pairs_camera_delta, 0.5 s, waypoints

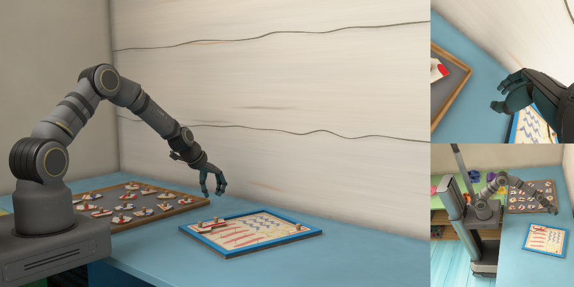R -9 157 1578, 5 98 17, 86 -13 49, 26, tips 13 20 104, 18 58 105, 3 59 105. Base. Camera 1228, -3 -99 -16

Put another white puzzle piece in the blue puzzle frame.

position x=-159 y=-19 z=+155 rotation rx=-0.9 ry=-20.3 rz=-3.2 grip=-1 thumb thumb_x=+0 thumb_y=+0 thumb_z=+0 index index_x=+0 index_y=+0 index_z=+0 middle middle_x=+0 middle_y=+0 middle_z=+0 | base forward=+0 left=+0 turn_left=+0.0
